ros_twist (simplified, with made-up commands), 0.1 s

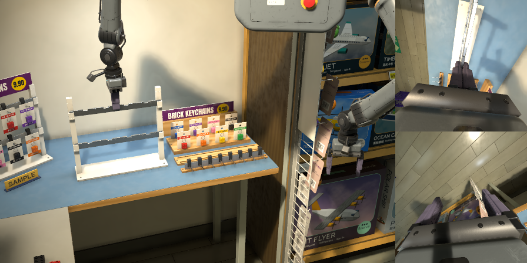R 50 -240 100, 0 0 -100, 0 100 0, 94. L 129 644 279, -1 1 -100, 89 46 -1, 6. Base. Camera -1506 30 992, 89 16 -44, 17 -99 -1

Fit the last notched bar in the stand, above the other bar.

right_twist: {linear: {x: 0.000, y: 0.000, z: 0.000}, angular: {x: 0.00, y: 0.00, z: 0.00}}
right_gripper: {position: 0.094}
left_twist: {linear: {x: 0.004, y: -0.001, z: -0.008}, angular: {x: -0.03, y: -0.01, z: -0.01}}
left_gripper: {position: 0.028}
cmd_vel: {linear: {x: 0.000, y: 0.000}, angular: {z: 0.00}}
